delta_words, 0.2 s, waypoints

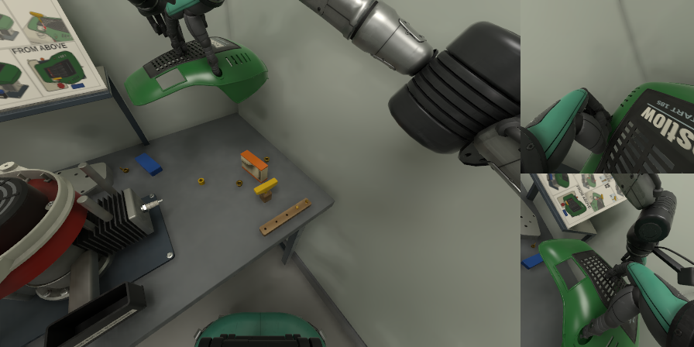R -147 120 467, -7 94 35, -84 -24 49, 96, tips 24 -17 121, 23 94 126, 6 94 125, -10 42 60, -22 41 54. L -222 128 602, 10 94 33, 27 29 -92, 0, tips 21 -44 81, 17 -48 125, 6 -43 74, -10 -40 66, -22 -39 60. Base. Head 0 35. Camera 445, 0 75 66, 100 0 0

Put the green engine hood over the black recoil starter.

R right 3 up 31 near 2 tipaway 0 close 17t491524505i500498500m500498500r500501497l500501498 L right 10 up 30 near 9 tipright 1t499500500i505523487m500500501r500500500l500500500 B500500500 E500500
